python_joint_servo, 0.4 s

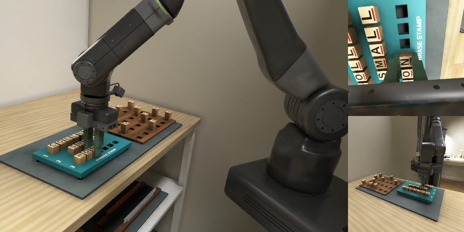R joints -59 50 87 0 43 -65, 382 402 47, 0 0 -100, -84 -55 0, 19. Torso joints 470. Base. Camera -258 613 403, 77 -54 -34, -53 -84 13
arm.servo_j([-1.021, 0.871, 1.510, 0.000, 0.756, -1.126])
arm.gripper.move(0.019)
torso.move(0.470)
base.move(0.000, 0.000, 0.000)

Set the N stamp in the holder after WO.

arm.servo_j([-1.021, 0.870, 1.513, -0.001, 0.754, -1.126])
arm.gripper.move(0.033)
